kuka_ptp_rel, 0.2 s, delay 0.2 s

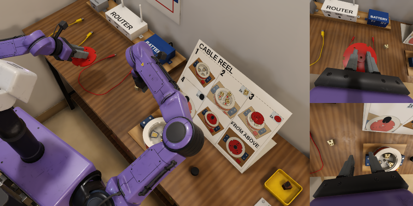R joints 121 23 72 93 79 105 31, 503 -65 134, 8 -8 -99, -1 -100 8, 44. L joints 149 85 52 137 59 79 19, 474 256 178, 67 -17 -72, -24 -97 0, 25. Torso joints 589. Camera -13 -525 1089, 42 36 -83, 60 -80 -4

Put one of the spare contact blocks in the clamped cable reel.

R: PTP_REL {A1 -4.00, A2 -6.90, A3 -0.22, A4 -9.55, A5 0.79, A6 -0.70, A7 -4.01}
L: PTP_REL {A1 0.01, A2 -0.06, A3 0.02, A4 0.02, A5 0.00, A6 0.02, A7 0.06}
L: GRIP(0.3)
